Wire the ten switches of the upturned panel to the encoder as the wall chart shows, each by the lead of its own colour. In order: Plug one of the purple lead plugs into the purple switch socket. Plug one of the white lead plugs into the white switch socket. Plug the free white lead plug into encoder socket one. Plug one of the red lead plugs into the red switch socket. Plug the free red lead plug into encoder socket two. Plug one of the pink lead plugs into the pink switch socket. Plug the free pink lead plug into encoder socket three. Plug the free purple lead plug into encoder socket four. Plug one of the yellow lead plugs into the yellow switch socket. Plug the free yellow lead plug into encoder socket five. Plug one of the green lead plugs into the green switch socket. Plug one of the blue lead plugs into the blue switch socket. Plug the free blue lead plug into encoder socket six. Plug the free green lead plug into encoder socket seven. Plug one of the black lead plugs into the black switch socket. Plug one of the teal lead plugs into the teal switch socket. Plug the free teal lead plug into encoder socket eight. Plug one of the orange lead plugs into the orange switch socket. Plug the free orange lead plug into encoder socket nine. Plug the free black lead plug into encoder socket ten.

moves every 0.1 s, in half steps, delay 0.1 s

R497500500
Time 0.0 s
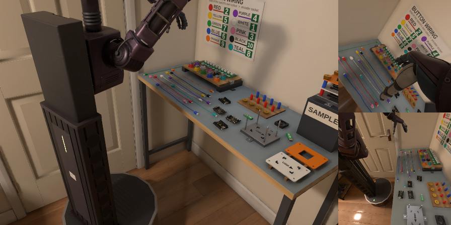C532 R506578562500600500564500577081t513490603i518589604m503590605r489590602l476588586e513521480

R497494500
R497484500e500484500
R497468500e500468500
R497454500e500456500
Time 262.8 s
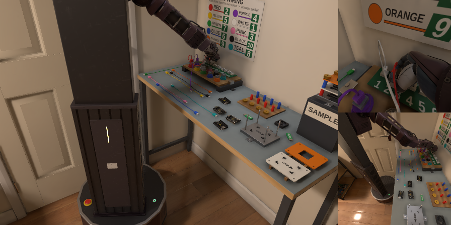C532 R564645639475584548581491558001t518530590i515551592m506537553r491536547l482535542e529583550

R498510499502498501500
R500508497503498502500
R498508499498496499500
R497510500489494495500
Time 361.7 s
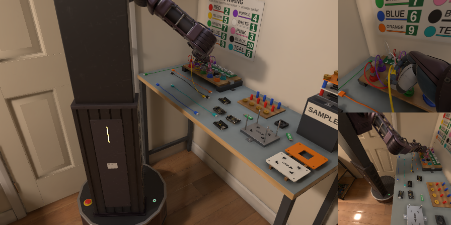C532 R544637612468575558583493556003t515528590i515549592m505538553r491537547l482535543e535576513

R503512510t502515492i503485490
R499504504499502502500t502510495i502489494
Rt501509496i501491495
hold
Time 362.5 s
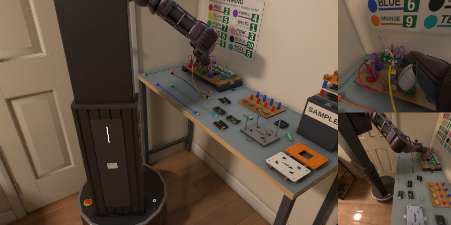C532 R545640613466575557586500552003t514528590i515549592m505538553r491537547l482535543e536576517

hold
hold
hold
R496502502
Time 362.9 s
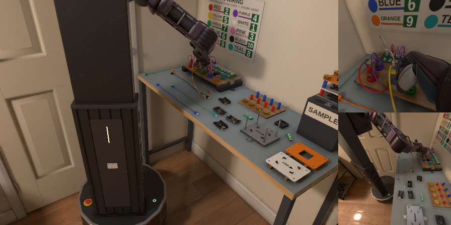C532 R545640614466575557586500552003t514528590i515549592m505538553r491537547l482535543e536576517

R494504505501502498500
R492504511501504498500
R490500515
R490500515
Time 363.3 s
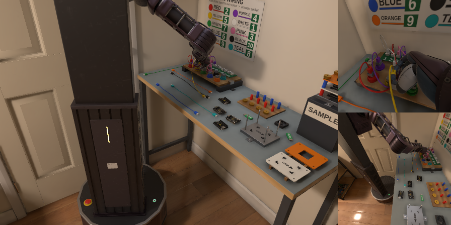C532 R544640615467575557586499550003t514528590i515549592m505538553r491537547l482535543e535578518

R492500511501500498500
hold
hold
hold
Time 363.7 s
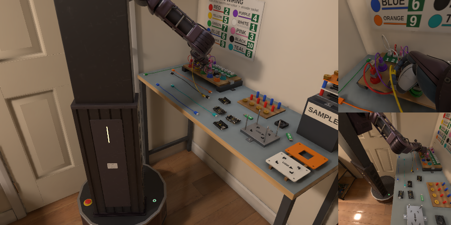C532 R543641617468575558587499550003t514528590i515549592m505538553r491537547l482535543e534580519

R497504500503502502500
R498506499504504505500
R498508499504502505500
R498508499502496501500t501511495i502489493
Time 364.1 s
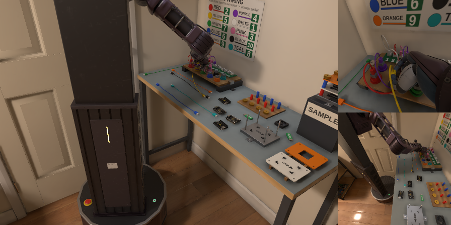C532 R543641617467573560587499549003t514528590i515549592m505538553r491537547l482535543e533581518

R497508500498490499500t502513494i503487492
R498506503497488498500t502515493i503485491
R498508503495488497500t502516492i504484490
R498508503495490497500t502518490i504483488
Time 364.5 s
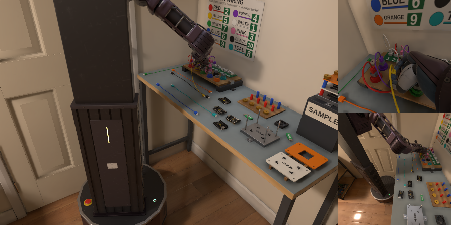C532 R543642617464573558585499553003t515528590i515549592m505538553r491537547l482535543e534580519

R497508500494494498500t502519489i504482487
R497508500494500498500i504482488
hold
hold
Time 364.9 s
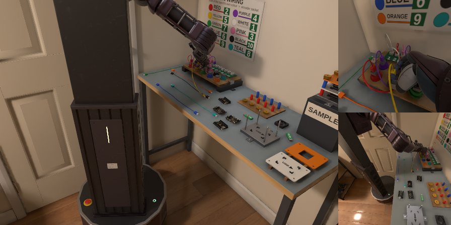C532 R543642617463576554583499556003t516528590i515549592m505538553r491537547l482535543e536577521

R496508502
hold
hold
R497510500501500498500t502524485i505478483
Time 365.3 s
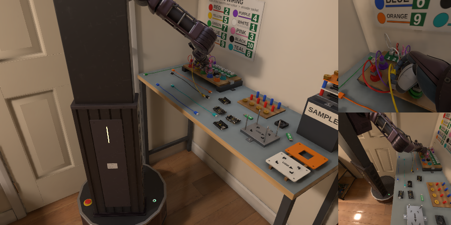C532 R543642617464576554583499556003t516528590i515549592m505538553r491537547l482535543e536577521

Rt502525483i505477481
R496510502495498494500
R495510504488494489500t502526482
R494508505487490491500
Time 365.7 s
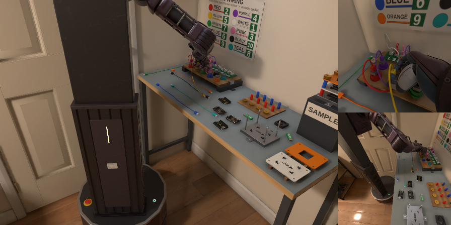C532 R543642617465577554583498556003t517528590i516549592m505538553r491537547l482535543e536578521

R497508505490490493500
R499510502503496502500
R498510499515502510500
R498512499518510513500
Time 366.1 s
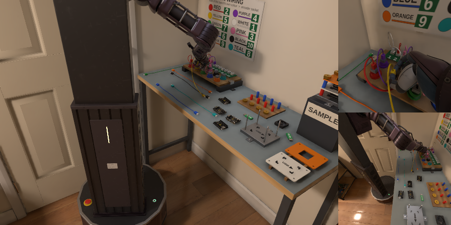C532 R543642617466580549579497561003t517528590i516549592m505538553r491537547l482535543e538575523

R498512499513514509500
R497510500503510502500
R496510502492502497500
hold
